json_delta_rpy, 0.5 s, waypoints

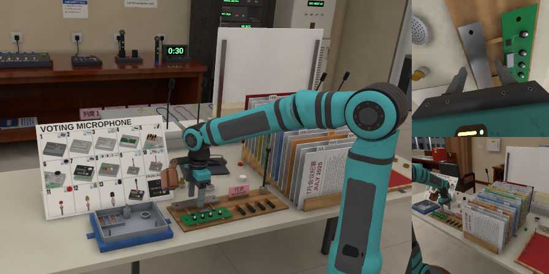R 419 392 37, -1 0 -100, -93 -36 1, 64. Base. Camera -783 507 737, 92 -10 -37, -9 -99 7

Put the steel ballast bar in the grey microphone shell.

{"arm": {"position": {"x": -0.2, "y": -0.5, "z": -5.0}, "rotation": {"roll": 0.1, "pitch": -0.6, "yaw": 0.0}, "grip": 0.28}}
